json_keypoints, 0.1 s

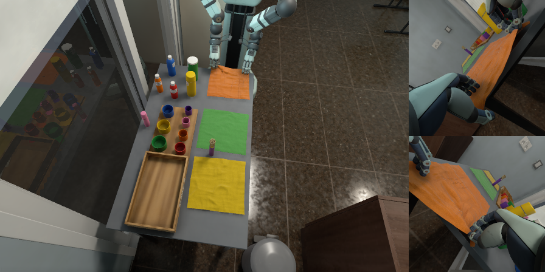R 461 -86 15, 7 0 -100, 99 10 7, 0, tips 14 36 103, 18 49 105, 4 47 104, -11 44 102. L 435 88 -9, 31 -5 -95, -94 11 -32, 55, tips 13 -5 105, 18 -73 105, 3 -73 105, -11 -74 102. Base. Camera 1487 21 971, -49 -8 -87, -18 98 1
{"right": {"points": [453.0, -86.4, 135.1, 451.4, -86.9, 14.7, 471.2, -85.0, 16.1], "thumb": [14.4, 36.4, 102.6], "index": [18.3, 48.7, 105.2], "middle": [3.7, 46.6, 103.7], "ring": [-10.6, 43.6, 102.0]}, "left": {"points": [397.0, 94.2, 105.1, 399.0, 91.9, -20.7, 470.1, 83.9, 3.2], "thumb": [12.8, -5.2, 104.6], "index": [18.0, -73.1, 105.1], "middle": [3.0, -73.4, 105.3], "ring": [-10.5, -73.8, 102.3]}, "base": [0.0, 0.0, 0.000]}

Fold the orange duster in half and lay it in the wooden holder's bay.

{"right": {"points": [453.5, -85.7, 135.8, 451.8, -86.4, 15.4, 471.7, -84.4, 16.8], "thumb": [14.9, 50.0, 96.4], "index": [17.2, 37.5, 101.0], "middle": [3.2, 44.8, 102.3], "ring": [-10.6, 43.5, 102.0]}, "left": {"points": [387.3, 98.2, 96.6, 403.4, 94.4, -27.9, 470.4, 87.2, 3.0], "thumb": [12.9, -5.6, 104.5], "index": [18.0, -73.3, 105.0], "middle": [3.0, -72.3, 105.3], "ring": [-10.5, -72.8, 102.3]}}
